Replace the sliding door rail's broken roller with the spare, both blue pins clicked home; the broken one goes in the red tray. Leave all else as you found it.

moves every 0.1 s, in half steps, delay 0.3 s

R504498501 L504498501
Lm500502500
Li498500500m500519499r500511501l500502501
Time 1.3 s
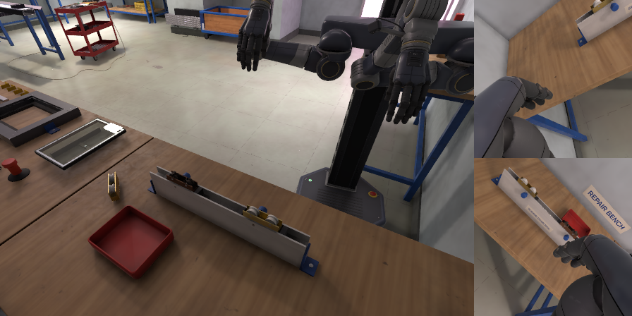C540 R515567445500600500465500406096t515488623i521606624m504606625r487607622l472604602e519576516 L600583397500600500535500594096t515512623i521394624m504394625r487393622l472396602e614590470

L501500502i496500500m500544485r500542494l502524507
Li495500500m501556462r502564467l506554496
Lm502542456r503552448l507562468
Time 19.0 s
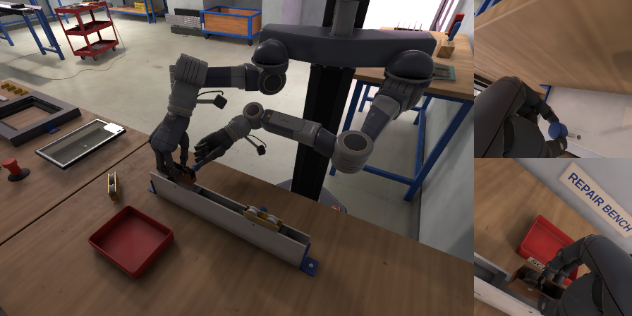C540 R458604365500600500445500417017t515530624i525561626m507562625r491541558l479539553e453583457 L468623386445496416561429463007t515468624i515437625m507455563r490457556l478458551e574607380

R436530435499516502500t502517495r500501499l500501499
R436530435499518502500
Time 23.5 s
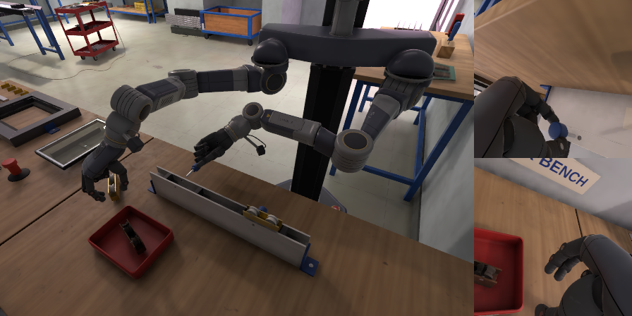C540 R414617363500600500413500451038t515520624i524574625m506573625r490540566l478539559e453586451 L468623386445496416561429463007t515468624i516437625m507455563r490457556l478458551e574606379

R462504566502512501500
R474516545500510500500
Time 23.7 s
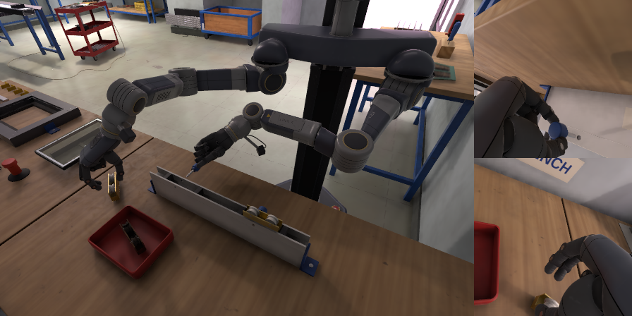C540 R408617372500600499410500456038t515520624i524574625m506573625r490540566l478539559e452586458 L468623386445496416561429463007t515468624i516437625m507455563r490457556l478458551e574606379

R488526522500508500500 Lt503483494
R498524506
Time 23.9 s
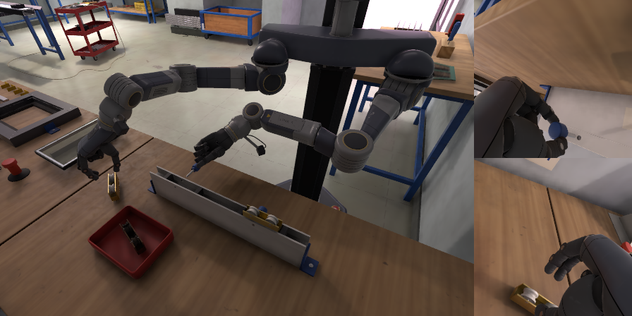C540 R403618379500600500408500460038t515520624i524574625m506573625r490540566l478539559e452586463 L468623386445496416561429463007t515468624i516437625m507455563r490457556l478458551e574606379

hold
R504500501
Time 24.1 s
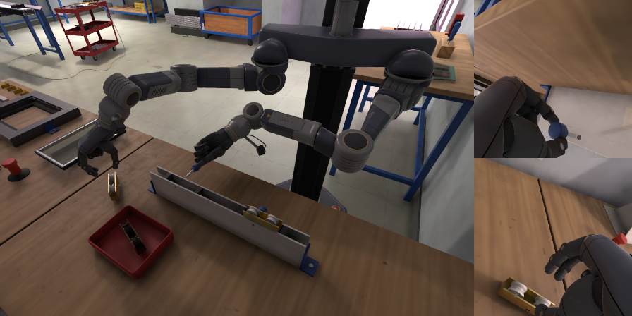C540 R401620382500600500407500463038t515520624i524574625m506573625r490540566l478539559e452588465 L468623386445496416561429463007t515468624i516437625m507455563r490457556l478458551e574606379

hold
hold
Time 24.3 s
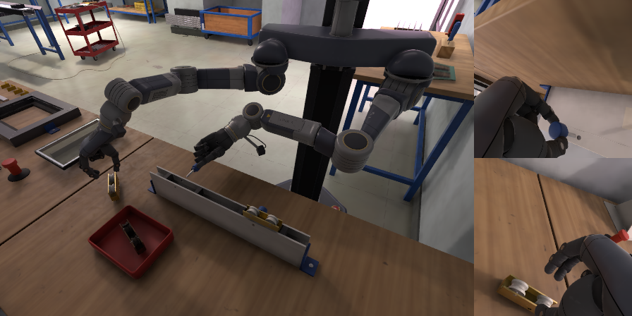C540 R401622382500600500407500463038t515520624i524574625m506573625r490540566l478539559e452589465 L468623386445496416561429463007t516468624i516437625m507455563r490457556l478458551e574606379

R501516502t500503500i499499500m500499500
R501534502t501508499i499497500m500496499r500500499l501500499
R501540502498502499500t500503500i500499500m500498500r499500500l501500500e500516506
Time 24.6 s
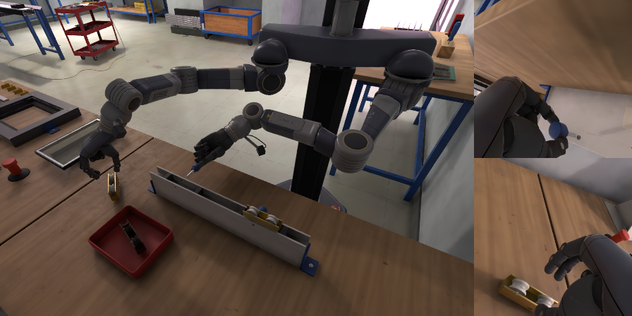C540 R401622382500600500407500463038t515520624i524574625m506573625r490540566l478539559e452589465 L468623386445496416561429463007t516468624i516437625m507455563r490457556l478458551e574606379

R504536501t501508499i500496500m500495499r500500499l500500499e501518504
R504530501500500500500t500497500i500499500m500501500r500500501l500500501e501518498
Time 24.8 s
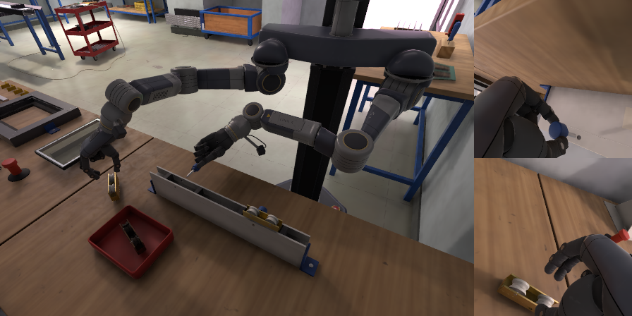C540 R401625382500600500407500463036t515521624i524573625m506573625r490540566l478539559e452592465 L468623386445496416561429463007t516468624i516437625m507455563r490457556l478458551e574606379

R504526499e502516501
R502514501i500501500
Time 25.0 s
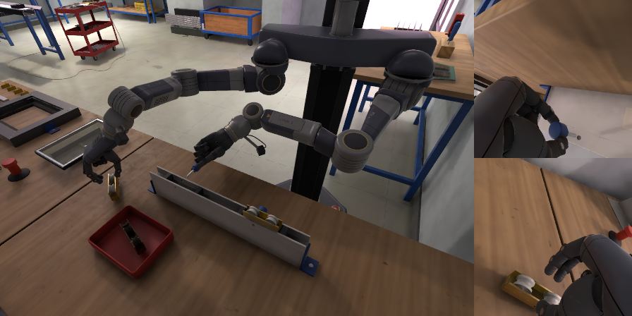C540 R401630382500600500407500464031t515525624i524572625m506570625r490540565l479539559e452593466 L468623386445496416561429463007t516468624i516437625m507455563r490457556l478458551e574606379

hold
hold
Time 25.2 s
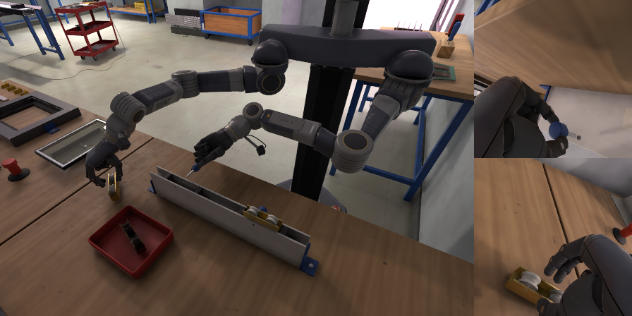C540 R401633382500600500407500464029t516526624i524570625m506570625r490540566l479539559e452595466 L468623386445496416561429463007t516468624i516437625m507455563r490457556l478458551e574606379

R504498501
Rt500504500i500496500m500496500
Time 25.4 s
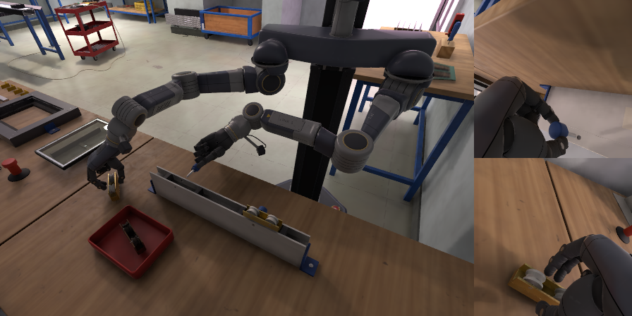C540 R401634382500600500407500464033t515523624i524571625m506571625r490540566l479539560e452595466 L468623386445496416561429463007t516468624i516437625m507455563r490457556l478458551e574606379

hold
Rt500504500i500496500m500496500 Lt501484495
Rt500504500i500496500m500496500
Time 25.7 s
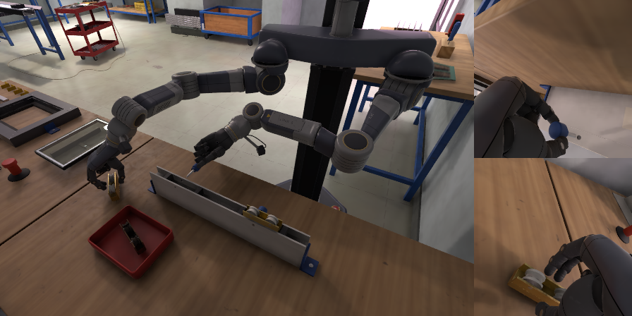C540 R401634382500600500407500464033t515523624i524570625m506571625r490540566l479539560e452595466 L468623386445496416561429463007t516468624i516437625m507455563r490457556l478458551e574606379

Ri500496500m500496500
Rt500503500i500496500m500496500
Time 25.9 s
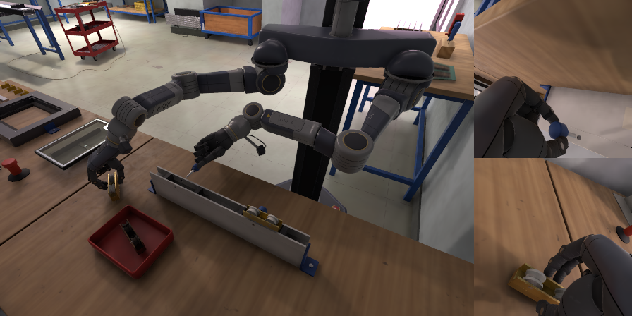C540 R401634382500600500407500464026t515526624i524567625m506568625r490540566l479539560e452595466 L468623386445496416561429463007t516468624i516437625m507455563r490457556l478458551e574606379

Rt500503500i500495500m500496500
Rt499499500i501500500m500498500
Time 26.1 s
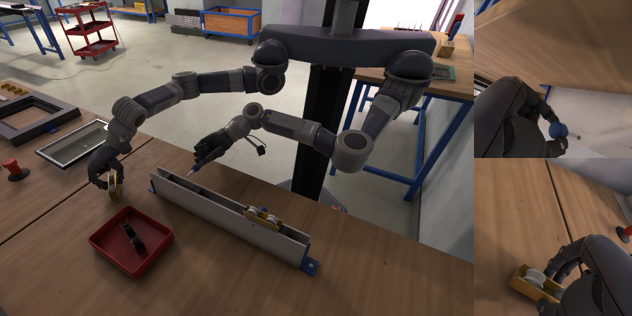C540 R401634382500600500407500464022t515528624i524565625m506565625r490540566l479539560e452595466 L468623386445496416561429463007t516468624i516437625m507455563r490457556l478458551e574606379

Rt500505499i500498499m500498499r500500499l500500499
Rt501512497i499495498m500496498r500500497l500500497
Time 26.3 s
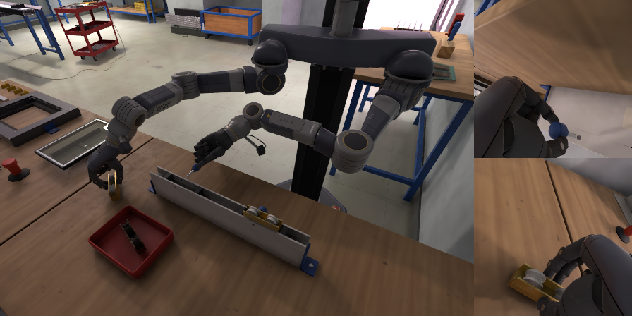C540 R401634382500600500407500464020t515528624i524563626m506563625r490540566l479539560e452595466 L468623386445496416561429463007t516468624i516437625m507455563r490457556l478458551e574606379

Rt502518495i498492498m500494497l501500497
Rt501516495r500500497
R502494501t501516495i499491498m500492497r500500497l501501498
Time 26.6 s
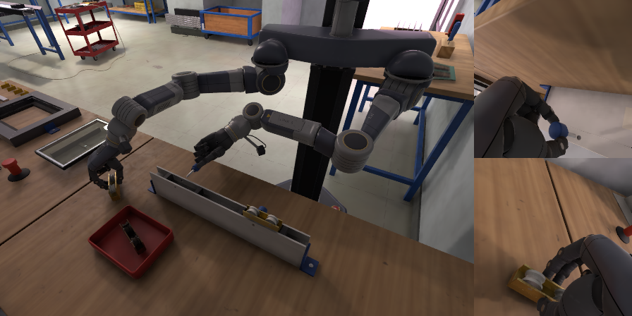C540 R401634382500600500407500464019t515529624i524563625m506563625r490540566l479539559e452595466 L468623386445496416561429463007t516468624i516437625m507455563r490457556l478458551e574606379

R502472501500496500500i499491497l501500498
R508446500500492500500r500500497l500500498
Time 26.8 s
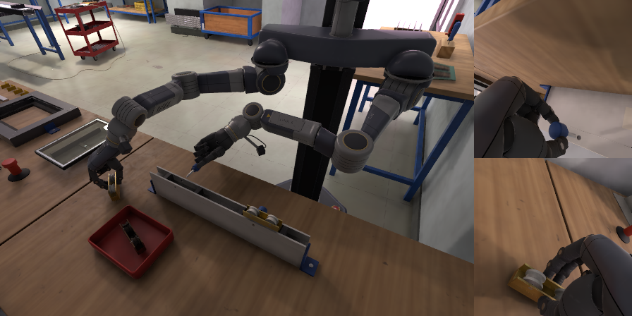C540 R401634382500600500407500464017t516530624i524563625m506563625r490540564l479539557e452595466 L468623386445496416561429463007t516468624i516437625m507455563r490457556l478458551e574606379

R535430495499484502500r500500497l500500498
R561428487499476502500e498470508
